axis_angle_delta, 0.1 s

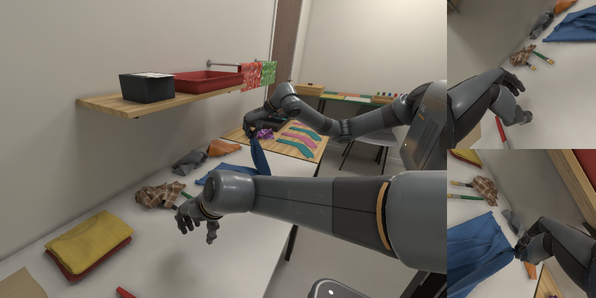R 632 -85 995, 14 -18 -97, 94 34 7, 0, tips 15 38 124, 24 51 125, 6 51 126, -13 47 121. L 548 382 902, -1 0 -100, -97 26 1, 47, tips 17 -15 123, 26 -79 125, 6 -79 124, -15 -78 121. Base. Camera 311 672 1317, 47 -77 -43, -85 -53 2

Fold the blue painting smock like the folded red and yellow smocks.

right position: -0.2 2.0 -0.1; rotation: -0.38 -0.60 -0.71 1.4; thumb: 0.8 4.3 -2.4; index: -0.2 -2.3 -1.3; middle: 0.0 -1.7 -1.0; ring: -0.1 0.0 0.0
left position: 0.0 0.0 0.0; thumb: 0.0 0.1 0.0; index: 0.0 0.0 0.0; middle: 0.0 -0.1 0.0; ring: 0.0 0.0 0.0
base: 0.0 0.0 0.0
